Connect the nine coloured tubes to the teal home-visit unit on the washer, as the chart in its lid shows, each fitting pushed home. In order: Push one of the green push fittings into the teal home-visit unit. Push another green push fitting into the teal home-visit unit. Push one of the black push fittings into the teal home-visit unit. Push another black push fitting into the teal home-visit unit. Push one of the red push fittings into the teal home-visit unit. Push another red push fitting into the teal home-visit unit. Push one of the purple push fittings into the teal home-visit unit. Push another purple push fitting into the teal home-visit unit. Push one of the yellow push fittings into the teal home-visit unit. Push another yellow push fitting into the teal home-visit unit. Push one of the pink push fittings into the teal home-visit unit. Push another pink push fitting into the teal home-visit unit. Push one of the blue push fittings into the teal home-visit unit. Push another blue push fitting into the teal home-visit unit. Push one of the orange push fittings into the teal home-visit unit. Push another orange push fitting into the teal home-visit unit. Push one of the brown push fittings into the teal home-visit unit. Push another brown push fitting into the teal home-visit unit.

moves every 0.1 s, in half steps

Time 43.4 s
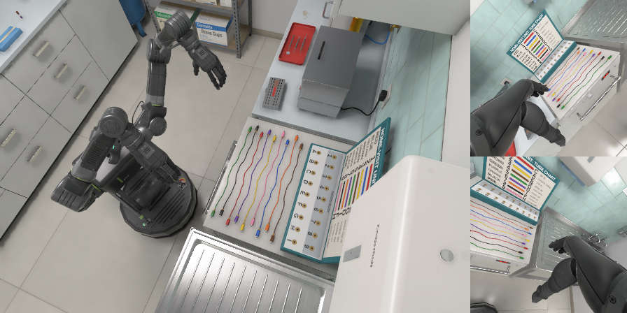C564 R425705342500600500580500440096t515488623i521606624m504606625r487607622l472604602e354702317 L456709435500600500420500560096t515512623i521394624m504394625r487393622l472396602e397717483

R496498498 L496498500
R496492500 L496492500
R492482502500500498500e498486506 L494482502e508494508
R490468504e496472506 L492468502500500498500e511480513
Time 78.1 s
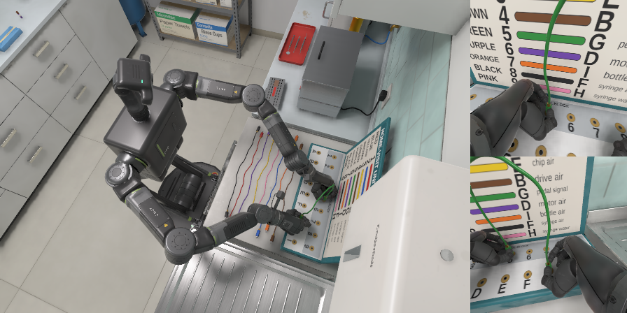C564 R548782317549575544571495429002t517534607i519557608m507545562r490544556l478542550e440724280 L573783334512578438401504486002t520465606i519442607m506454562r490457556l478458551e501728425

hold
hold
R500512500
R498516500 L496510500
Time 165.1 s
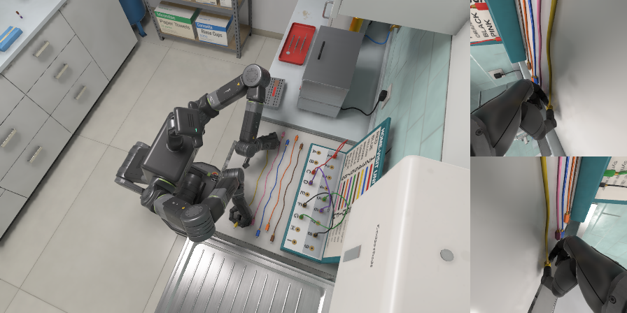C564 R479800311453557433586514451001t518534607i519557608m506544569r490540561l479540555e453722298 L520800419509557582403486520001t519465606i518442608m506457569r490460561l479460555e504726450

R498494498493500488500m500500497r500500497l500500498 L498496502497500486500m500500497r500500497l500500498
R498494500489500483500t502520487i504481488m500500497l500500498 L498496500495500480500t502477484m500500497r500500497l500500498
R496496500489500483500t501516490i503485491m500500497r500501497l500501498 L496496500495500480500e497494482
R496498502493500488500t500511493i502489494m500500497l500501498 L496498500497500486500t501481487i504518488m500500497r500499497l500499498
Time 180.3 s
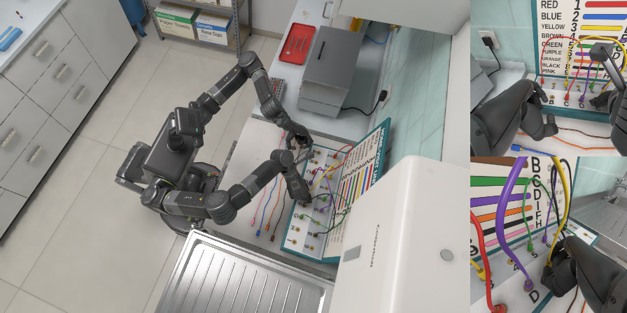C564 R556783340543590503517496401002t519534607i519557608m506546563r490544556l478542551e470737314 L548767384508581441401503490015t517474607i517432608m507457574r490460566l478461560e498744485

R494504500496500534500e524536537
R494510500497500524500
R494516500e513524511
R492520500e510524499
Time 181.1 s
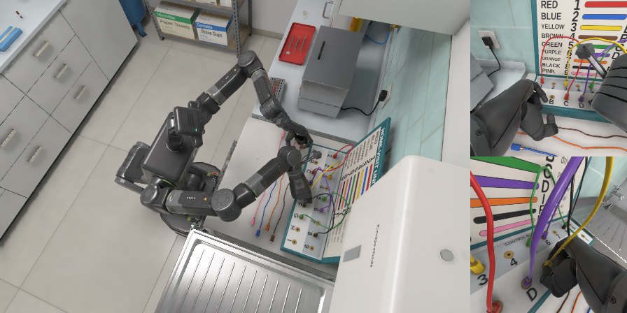C564 R556785340528596501517496402002t520534606i519557608m506546563r490544556l478542551e474745318 L548767384508581441400503490015t517474607i517432608m507457574r490460566l478461560e498744485

hold
R498522500
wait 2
R498514500t500514492i502486492 Lt499505500i499495500
R498506498t500500501i500499500 Lt499511502i499490500
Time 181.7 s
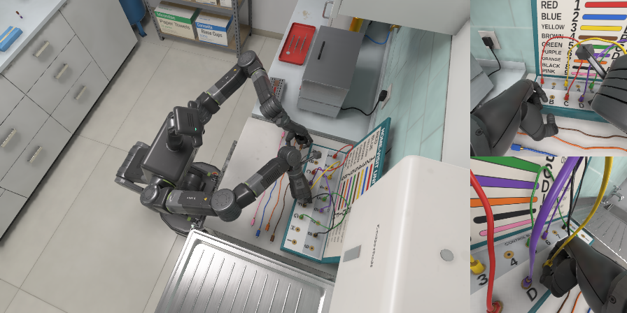C564 R555785340528596501517496402002t521534606i519557608m506546563r490544556l478542551e474745318 L548767385508581441401503490017t517475607i517430608m507457574r490460566l478461560e498744485

R498504498t500499500i500501500 Lt497515508i498485508
R498502498t499498500i499502500 Lt499515514i499484517
R496498500t499498500i499502500 Lt501512514
Rt500497500i499503500 Lt501506508i500496506
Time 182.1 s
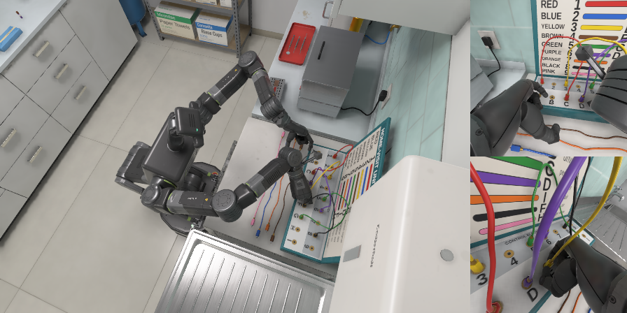C564 R556786340527596501518496402005t520532606i519559608m506546563r490544556l478542551e474745318 L549767384508581441400503490046t515494621i515410624m507457574r490460566l478461560e498744485

R496492502t500496500i499503500 Lt500502503
R496490502t499499500i499504500m500499504r500499502l500499501
R496484500m500499506r500497504l501497503
R496478500t498502500i500501500m500500506r500498507l501498506
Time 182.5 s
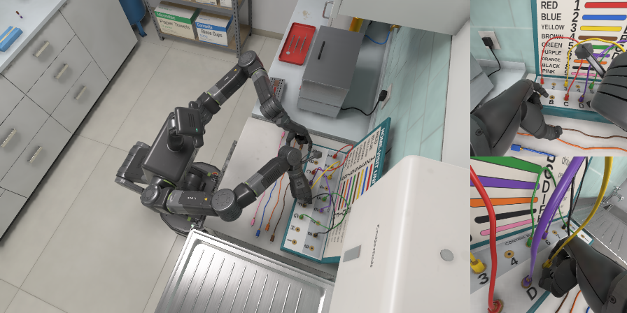C564 R555784341527596501518496402009t519530606i518563608m506545566r490542558l478541552e474744318 L548767384508581441401503491048t515496624i515410625m507457574r490460566l478461560e497744485

R494470498m500500506r500499504l500499503
R490466501m500499505l500500502
R482458501m500499504r500500502l500500502
R472454503
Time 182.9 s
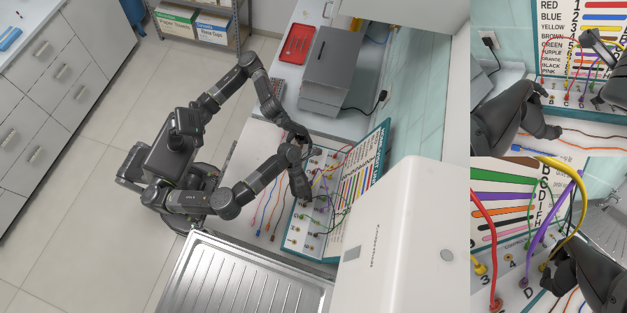C564 R554778341527596501518496402008t518531606i518563608m506544573r490541562l478540556e472740318 L548767384508581441401503491048t515496624i515410625m507457574r490460566l478461560e497744485

R454462506r500500502
R440472511t499497500i499503500r500500502l500500502e479468475
R434480511494494506500t499492500i499509499e475458483
R436484511491488514500t498487502i498513500e474450499
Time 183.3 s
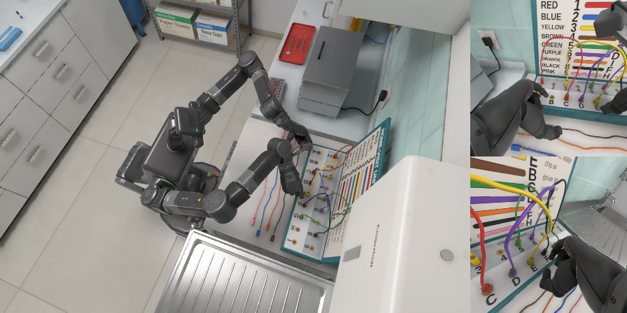C564 R544771343527596500519495402013t517527606i517567608m506544574r490541565l478540559e468733314 L548767384508581441400503491048t515496624i515410625m507457574r490460566l478461560e497744485

R442492507487486519500t497485506i498516506r500499501l501500501e472452503
R446496503487484519500t497485512i498516514e474458503
R452496494487484519500t499486515i499513515e476464499
R455500488487484521500t502492510e482476497
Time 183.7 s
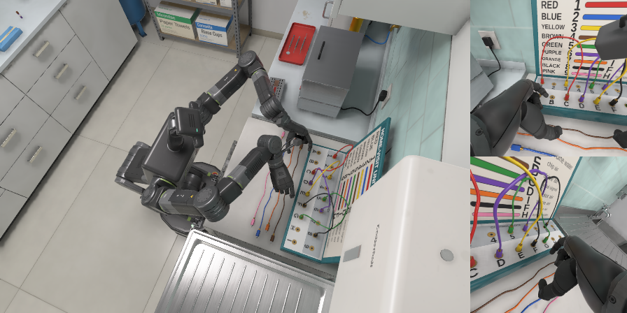C564 R532771344515599493531489405043t514508619i514589622m506544574r490540566l479540560e462724314 L548767385508581441401503490048t515496624i515410625m507457574r490460566l478461560e498744485

R459498486487484521500t501497504
R461504484487484521500t500499501l500499500 L496500500502502500500
R463500484487484519500 L492502508508502500500
R463502484485482519500e486484495 L485506519516504499500
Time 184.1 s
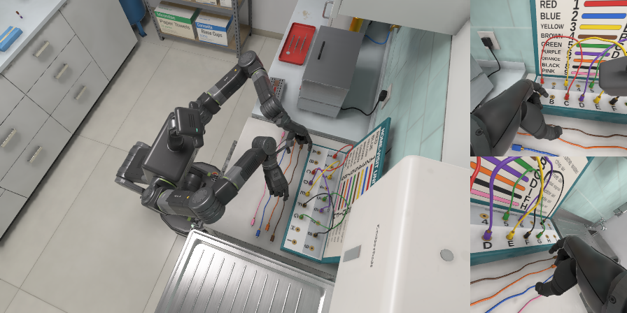C564 R524771340502599485543486411048t515504624i515590625m506544574r490540566l479539560e459721311 L548767385508582443400503491048t515496624i515410625m507457574r490460566l478461560e497744485

R463502484485482519500e480476501 L479510529528506499500
R465502484487484519500e482480501 L478510533536508496500
R467504482487484519500 L478512533538508496500
R469504480487484521500 L477512529538508496500
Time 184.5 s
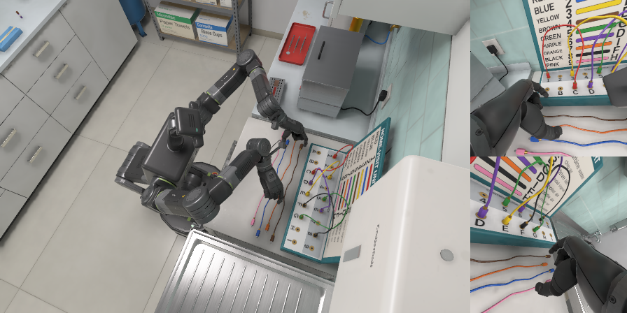C564 R517772337492596475555483418048t515504624i515590625m506544574r490540566l479539560e455717310 L544770392507592462400507497048t515496624i515410625m507457574r490460566l478461560e496742486

R471502479485484519500 L479512527540508498500e498478492
R469502482485484519500 L481510527540510498500e499476484
R469504482487484519500 L481510525540510496500e499478486
R469506482487484519500 L481512523538508496500
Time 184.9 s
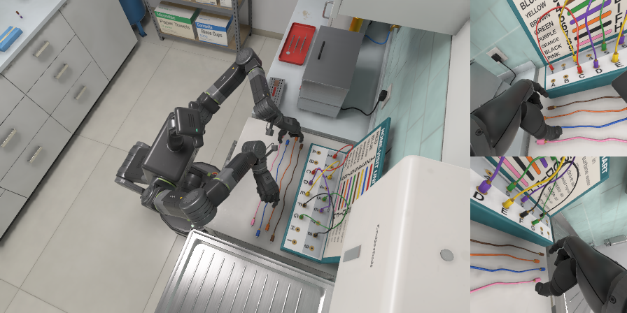C564 R511773333482591464567484427048t515504624i515590625m506544574r490540566l479539560e453716308 L541773399508599487401508506048t515496624i515410625m507457574r490460566l478461560e496738484

R469506482487484519500 L483512523540508496500
R469506482487484519500 L483512523540508498500
R469508482487484519500 L483512523540510498500
R469510482485484519500 L483512521538510496500
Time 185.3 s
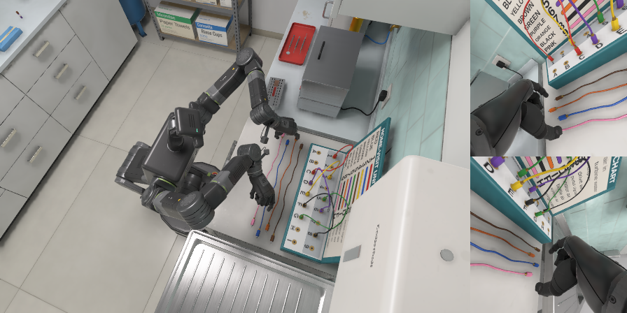C564 R505774329476585453576487437048t515504624i515590625m506544574r490540566l479539560e451715306 L538776405510599514401508514048t515496624i515410625m507457574r490460566l478461560e496735480

R469512482485484519500 L483512521538508496500
R471514481487484519500 L483514521538508496500e503480478
R471518479487482519500 L483516521540508496500e503478476
R471522481487482519500 L483516521540508496500
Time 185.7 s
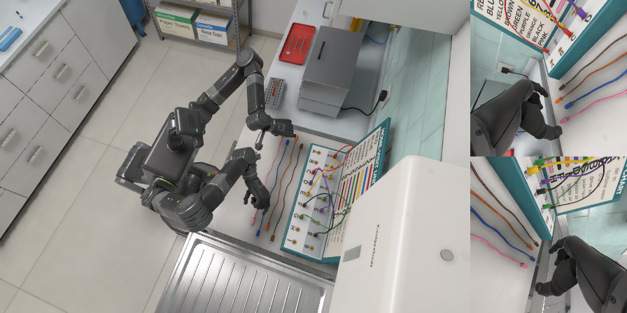C564 R499777324471576441585492448048t515504624i515590625m506544574r490540566l479539560e450715304 L535779411514591539403506522048t515496624i515410625m507457574r490460566l478461560e497731476

R471526483487484519500 L483520523538508498500
R473530485485484519500 L483522523538510498500
R477536487485484519500 L483524523540510498500
R481542489487484519500 L483526519540508496500
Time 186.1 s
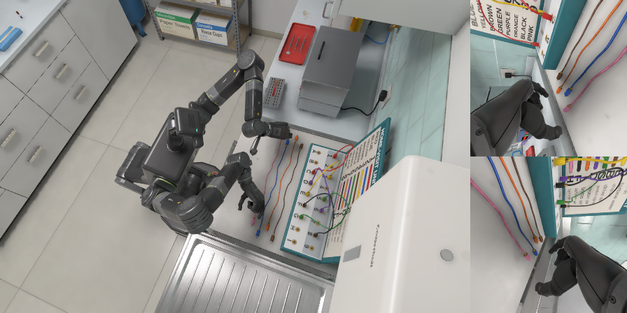C564 R494783321469565431591499459048t515504624i515590625m506544574r490540566l479539560e451716303 L532783416519577561404501529048t515496624i515410625m507457574r490460566l478461560e498729472

R486542491489486517500 L483534519538508496500e514492461
R490538493491490512500 L485538517536508496500
R494530498494494508500 L489536513528506497500
R494524498 L492534508516504499500
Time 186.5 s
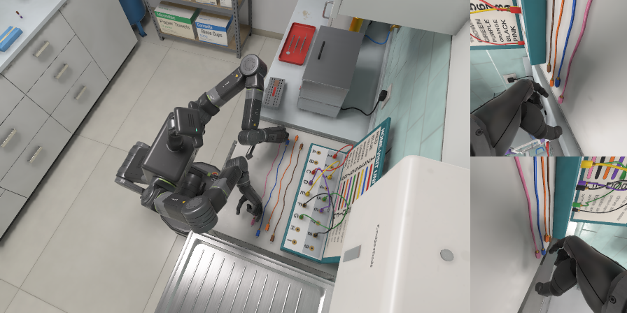C564 R492791319469557424594505465048t515504624i515590625m506544574r490540566l479539560e455720304 L530790421524560577406495533048t515496624i515410625m507457574r490460566l478461560e501729464

R496512498 L496520504
L498506500502500500500
R498498500
hold
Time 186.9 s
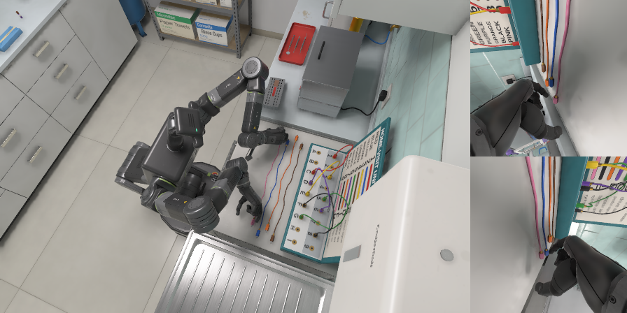C564 R492793319469557424594505466048t515504624i515590625m506544574r490540566l479539560e456720304 L530793421525557578406494534048t515496624i515410625m507457574r490460566l478461560e503730463

hold
hold
L498508498
L500518498500502500500
R500508500500498500500 L500522500
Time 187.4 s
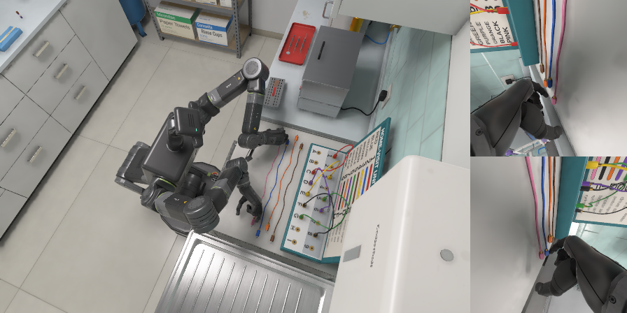C564 R492793319469557424594506466048t515504624i515590625m506544574r490540566l479539560e456721304 L530795421525557578406494534048t515496624i515410625m507457574r490460566l478461560e504731462

R504518500 L498518500
R502522500 L488510503
R498518500 L480500505
R488510503 L476496507
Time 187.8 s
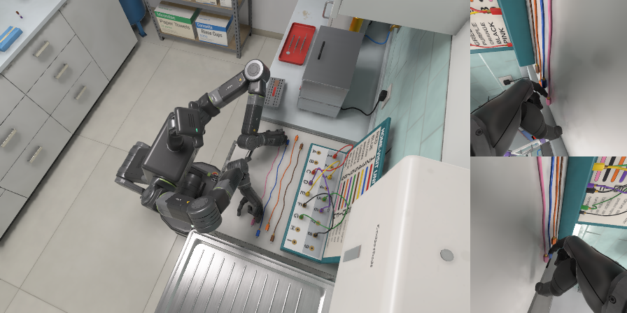C564 R493797320469557424594506466048t515504624i515590625m506544574r490540566l479539560e458723305 L528798422525557578406494535048t515496624i515410625m507457574r490460566l478461560e504732462

R480502505 L476496507e496494500
R476498507 L476498507e496492498
R474498507 L476498507
R476498505 L476498507
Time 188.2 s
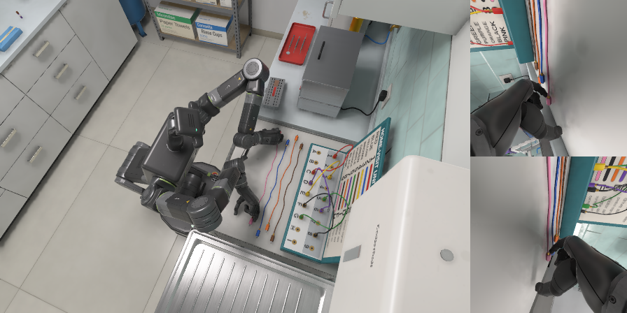C564 R489797321470557424594505467048t515504624i515590625m506544574r490540566l479539560e458722305 L524798423525557578406494535048t515496624i515410625m507457574r490460566l478461560e504731462

R478498505 L478496507
R488494503 L486494503
R498492500t500501499i500497496 L498490498500498500500t500499499i500503496
R504494496502506502500t500504496i500496497 L506492496502494502500t500496496i500503497e500494492
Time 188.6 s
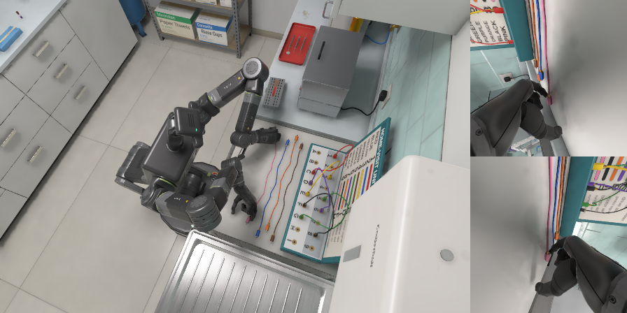C564 R487797322470557424594505467047t515504624i515589624m506544574r490540566l479539560e457722305 L522797424525557578406494534047t515496624i515412624m507457574r490460566l478461560e503731463

R506498492502510504500t501509500i501492501m500500499r500500499l500501499 L508496498502488504500t500491500i501508501m500500499r500500499l500500499e497488484
R505500488502510504500t500499500i500500498m500500501r499500500l500501500e500502498 L508500500502488506500t499501499i500500498m499500500r500501500l501500500
R503502488502510504500t500500495i500498492m500500501 L510500503500488504500t500500494i500502492r500501500
R501502488502508504500t500503488r500500501l500500501 L508502506500490504500t500500493r500500501
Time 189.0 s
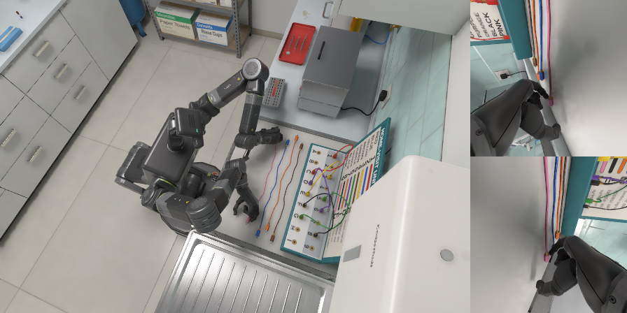C564 R488797320463557427591508460041t516508622i515584619m506544575r490540566l478540559e457722305 L524797424517557580404491527041t515492621i515416620m506457574r490460566l479461559e503729461

R501504488500508504500i500496490 L508504508502490504500t500496490i500504490
R505502488500508502500t500504492i501496493 L510502503502490504500t500495492i501504493m501500500
R506500492502508502500t500505494i501494494 L508500500500490502500t501493492i501506494
R506498494502510504500 L508498498500490502500r500500499
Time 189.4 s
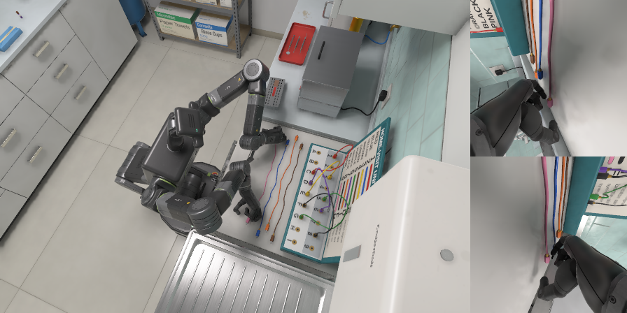C564 R489798318457557430589511455031t516515609i516578609m506544575r490540566l478539560e458723304 L526798426509557582403488520031t516485609i516422609m506457574r490460567l479461560e504730461

R506496494502508504500t501506498i501494499 L506496498500490504500t501494497i501506499
R506498494502508502500t501505499i501495500 L508496498502492504500t501495499i501505500
R506498494502506502500t501507500i501495500 L508496498500494502500t501493500i501505500
R506498494t501509500i500495500 L506496498t501491500i501505500
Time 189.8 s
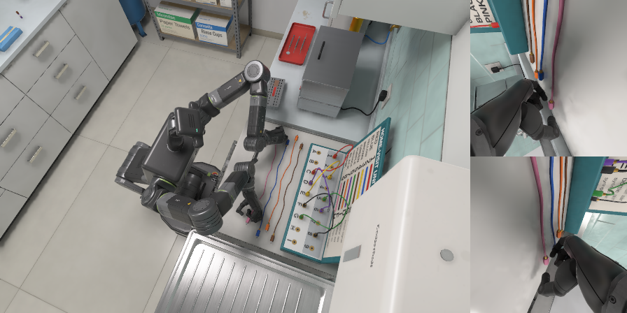C564 R490798317452557433586514450021t517522607i517571608m506544575r490540566l478539560e459725303 L527798425503557582402486514021t517478607i517429608m507457574r490460566l479461560e505731459

R504496494i500495500 L506496500500498500500i500505500
Rt500503499i500498499 Lt500497500
R500498498t500502498i501492497m500500498r500500498l501500498 Lt500499498i501508497m500500498r500500499l500500499
Rt500496500i500498500m500500499r500500499l501500500 Lt499504500i500502500m499500500r500499500l499500500
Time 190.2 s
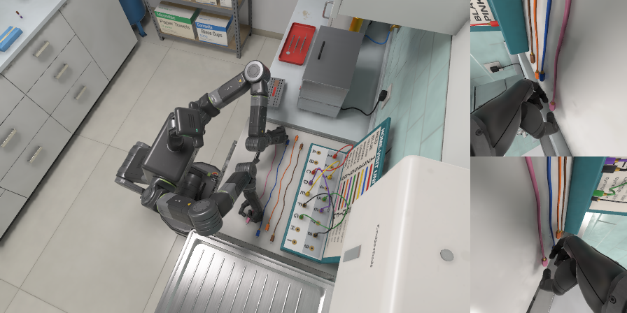C564 R491797316452557433586514450011t517529606i518566607m506544574r490540566l479539560e458725303 L528798425502557582402486513011t517472606i518435607m507457574r490460566l479461559e505731459

Rt500499500 Lt500501500i500501500r500500501
Rt501508498i501493498m500500499r500501499l500500499 Lt501492498i501507498m500500499r500500499l500500499
R498502500500498500500t500501500i500499500m500500501r500500501l500499500 L498500498t500499500i500500501m500500501r500501500l501500500
R502506498500494500500t500499501i499502501r500500501 L502506498500502500500t500500501i499497501r500500501
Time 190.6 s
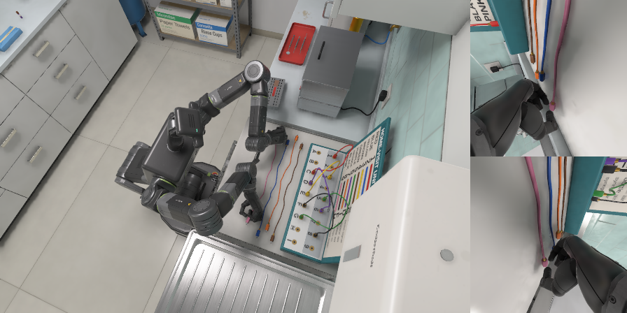C564 R491798317452557433586514451005t518532605i518560606m507544573r490540565l479539559e459725303 L528798425503557582402486513005t518469605i518440606m506457573r490460565l479461559e505731459

R504510498500492500500i499505502l500500501 L502512498r500500501
R502512498 L502512498500502500500
R498510498 L500508498
hold
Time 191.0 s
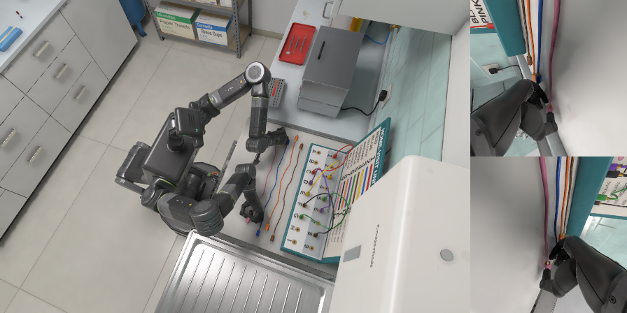C564 R492800316454557431587514454011t517528607i517565608m507544574r490540566l479539560e459726303 L529800425504557582402486514010t517471607i518435607m506457575r490460566l479461559e506732459

L496502500
hold
Rt500505500i500495500 Lt500495500i500505501
hold
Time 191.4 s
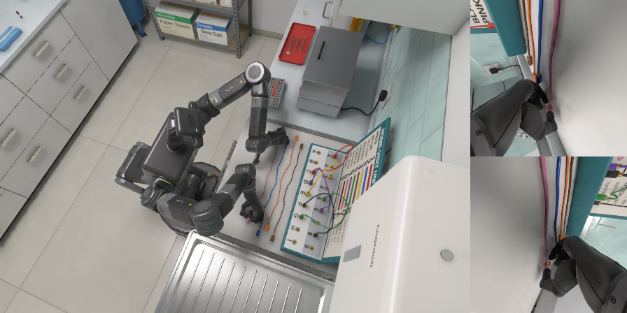C564 R492800316455557431587514454008t517531607i518563608m507544574r490540566l479539560e459726303 L529800425504557582402486514007t517468607i517436608m506457575r490460566l479461559e506732459

Li501505500
Rt500502500i500495500 Li501506499
R496500500 Li501506499
Rt500502500i500495500 Lt500499500i501506500
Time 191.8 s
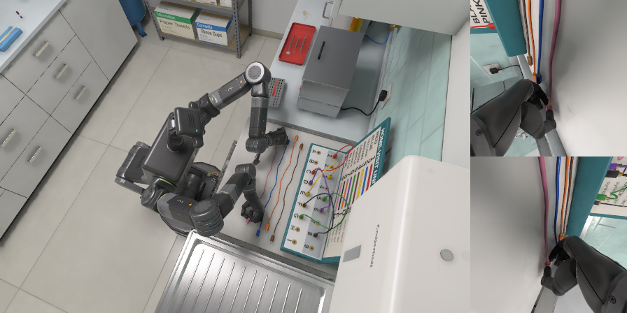C564 R492800316455557431587514454003t517534607i518560608m507544574r490540566l479539560e459726303 L529800425504557582402486514003t517466607i518440608m506457575r490460566l479461559e506732459

Rt500500499i500499500 Lt500502499i500501499
Rt501507495i502492495m500500498r500500498l500500499 Lt501493495i502508495m500500498r500500498l500500499
Rt502516490i503484489m500500497r500500497l501500497 Lt502484490i503516489m500500497r500500497l500500497
Rt503521487i505479485m500500497r500500497 Lt503478487i505521486m500500497r500500497
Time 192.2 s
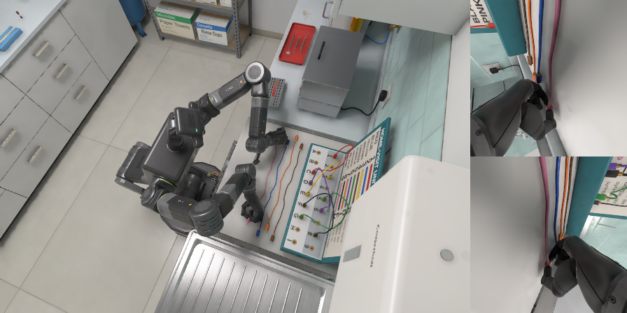C564 R492800316455557431587514453002t518535606i519559608m507544572r490540564l479539558e459726303 L529800425504557582402487514002t518465606i519441607m506457572r490460564l479461557e506732459

Rm500500497r500500497l501501497 L496500498m500500497r500500497l501499497
R498498500t502523486i504478485m500500497r500500497 L496498498t502478485i504522485m500500497r500500497
R498494500498500496500t503523485m500500497r500500497l500500498 L496496500500500496500m500500497r500500497l501499498
R496494500493500486500m500500497r500500497l500500498 L496494500499500486500m500500497r500500497l500500498
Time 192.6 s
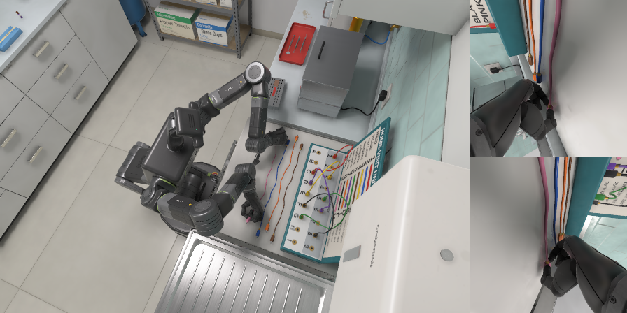C564 R492799316456557431588512453001t519535607i518558608m507544568r490540560l479540555e459726303 L529800425505557582402488514001t519465607i518442607m506457568r490460560l479460554e505732459

R496496500491500482500t502523484m500500497l500500498 L496496500497500480500m500500497l500500498
R496496500491500482500t501519487i504482488m500500497r500501497l500501498 L496496500497500480500t501479486i504520487m500500497r500499497l500500498
R498498500493500488500t500515491i503485491m500500497l500501498 L498498500497500486500t500483489i503516490m500500497l500499498
Rt499510494i502489494m500500497r500501497l500501498 L498498500t500488492i503512493m500500497r500499498l500499498
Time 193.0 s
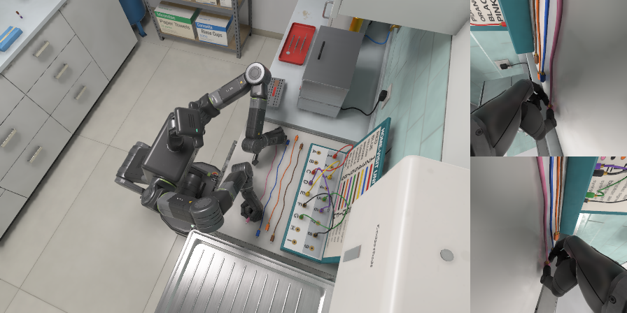C564 R492799316462558428588500453001t519535607i519558608m507544564r490541557l478541552e460725305 L529799425512558581401500514001t519465607i520442608m506457564r491459557l479459552e506732458

Rm500501498l500501498 Lt499490494i501510494m500499498
R498498498r499501499 Lt500488492i499512492r499499499l500499499
Lt502485491i498514491m500498499
Lt502489494i501510494r499499499
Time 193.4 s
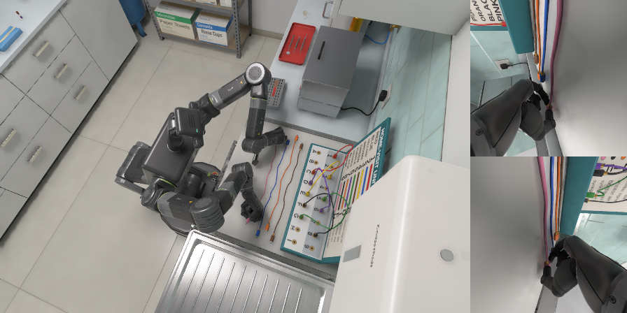C564 R493799316461557428588500453002t519535607i518558608m507545563r490542556l478542551e460725305 L529800425512558581401500514002t517465606i520442608m506455562r490458556l478458551e506732458

Rr500502500 Lt502490495r500498499
hold
hold
L498496500502500500500
hold
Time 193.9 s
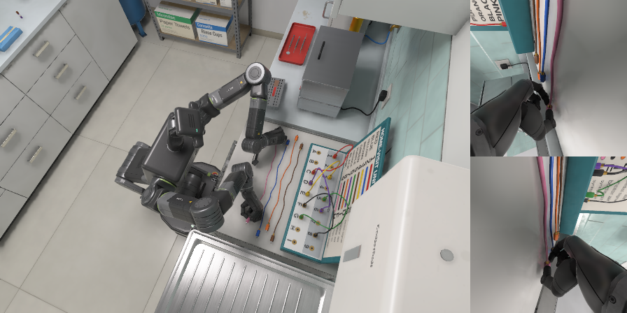C564 R492799316461557428588500453002t519535607i518558608m507545563r490543556l478542551e460725305 L529799425512557581401500515002t517465606i520442608m506455562r490457555l478458551e506732458

hold
hold
R498504500t499508495i502492495 L498504498t502493496i500507496e502498496
R498510500t498506496i501494496 L498510498t501495497i499505497e504500494
R498512498t499504497i501495497 L498512498t501496498i499504498
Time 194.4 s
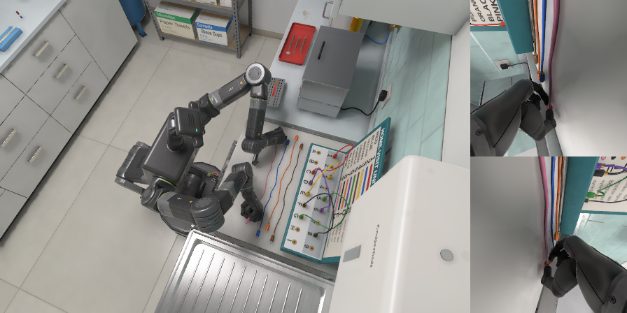C564 R492800316461557428588500453002t517534606i518558608m507545563r490543556l478542551e460725305 L529800425512557581401500514002t518465606i519442608m506455562r490457555l478458551e506732457

R498514498t500504498 L498512498t501496498
R498512498 L498512500
R498514498 L498514500
hold
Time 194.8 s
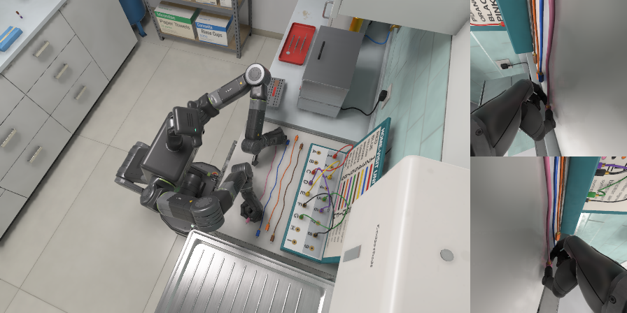C564 R492801316462557428588499453002t516535605i518558607m507545563r490543556l478542551e461726306 L529801425512557581401501514002t517465605i518442607m506455562r490457555l478458551e506732456

hold
Rt503510495i502489495m500500502r500499501l501500501 Lt502490495i502510495m500501502r500501502l500501502
Rt504518490i504482490r500499502l501499502 Lt503482490i504517490m500501503
Rt505523485i505477484m500500501r500500501l500500501 Lt504477485i505522485m500500501
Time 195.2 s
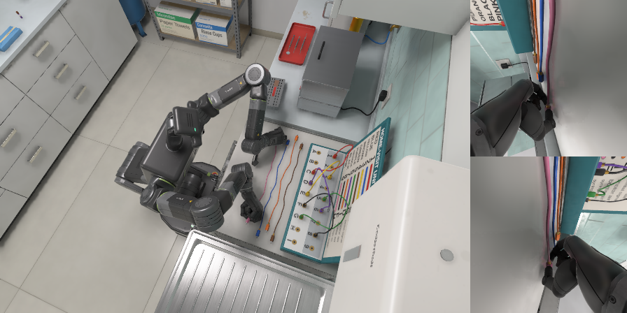C564 R492801316462558428588499453002t516535605i518558607m507545564r490542557l479541552e461726305 L529801425512557581401501514002t517465605i518442607m506456564r490458557l478459552e506733456

R500512500m500500499r500500499 L498512498r500499499l501499499
R500506500t505524485l500501499 L498506498t504476484i505523484
R500498500r500500499 L500498498498500504500m500500499
R500484498506500498500t505524484 L500484498492500502500
R500470496511502489500 L500468496486500501500
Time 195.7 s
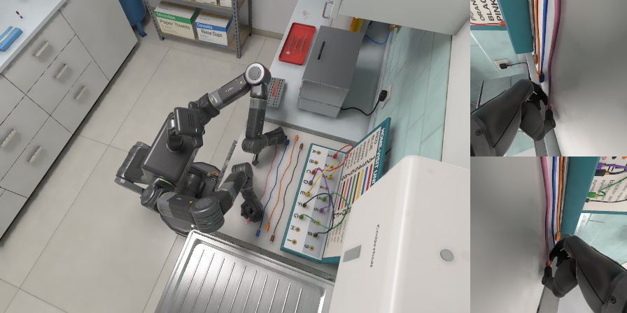C564 R493800316462559429588500453001t517535606i519557608m507545563r490543556l478542551e460725305 L529800425511559580401500514002t517465606i519442608m506455563r490457556l479458551e506732458

R500452492519504481500t504523484i505479484m500501499 L499450490476498499500t504477485i505521485
R497444488527504477500t503519488i503482488m500501498r499501499l500500499 L497442484466496500500t503481488i503518488m500500499r499499498l499500499
R499442482531506476500t503515491i503486491m500501498r500501498l500501498 L499444480460494500500t503486491i503514491m500499498e470486550
R501446476533506476500t502511493i502489493l500500499 L501446474460496502500t502489493i502511493
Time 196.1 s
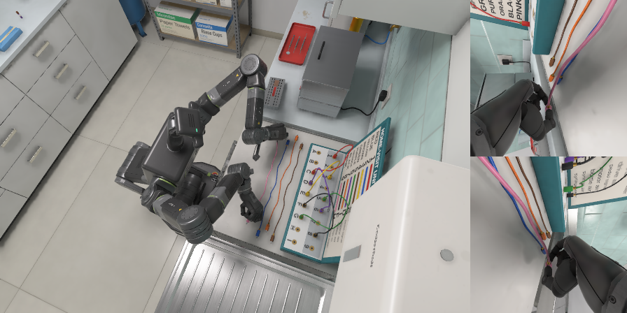C564 R493790314469575441586496450002t517534606i519557608m507546561r490543555l478542550e449720294 L530790422510575566401503512002t517465606i519442608m506455562r490456555l478458550e500729468

R503452472533506474500 L502450468460496502500
R502454470533506474500m500499501r500500501e431498437 L500454464460496500500m500501501r500500501l501500500
R502456468533508474500 L500456460458496500500
R500458468531506474500 L498458456458496500500
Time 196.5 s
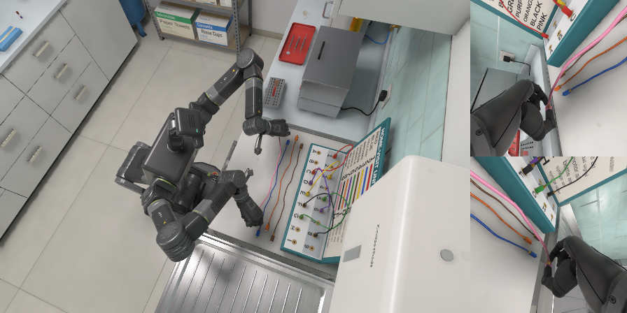C564 R495781309482591462583493444002t517534606i518558608m507545562r490543555l478542550e435719281 L530782414508590542400505508002t517466606i518442608m506455562r490456555l478458550e497729474

R500464468531506474500 L498462454460496500500
R502464468533506474500 L498464452460496500500
R504468470533506474500 L497468450460496500500
R505470472531506474500 L497472448458496500500e498500502
